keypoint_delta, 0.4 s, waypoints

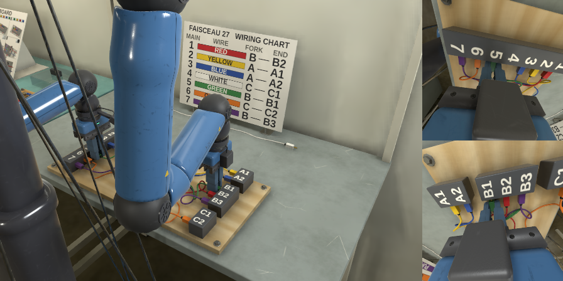R 6 641 807, 0 100 0, -54 0 -84, 11. L -341 640 957, 2 100 -1, 54 0 84, 11. Base. Camera 1534, 0 53 85, 100 0 0

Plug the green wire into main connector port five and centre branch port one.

R509500495494500490506500508 L501499499496500491507500509 B500500500
